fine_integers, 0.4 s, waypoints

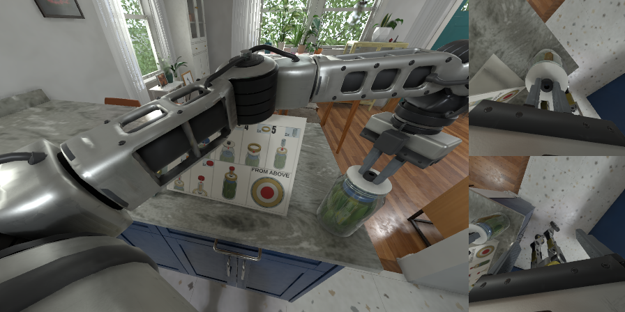R 330 -330 338, 0 0 -100, -50 -87 0, 110. L 478 -94 207, 1 0 -100, -60 -80 -1, 23. Base. Head 31 40. Camera 113 44 461, 65 40 -64, 52 -86 0
33002,-33026,33787,-30325,8047,-3,11000,47795,-9423,20715,-29771,9851,-68,2270,0,0,0,5446,6999

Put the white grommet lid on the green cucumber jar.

33004,-33024,33790,-30325,8047,-1,11000,47794,-9423,20715,-29770,9852,-82,3970,0,1,-3,5436,6980
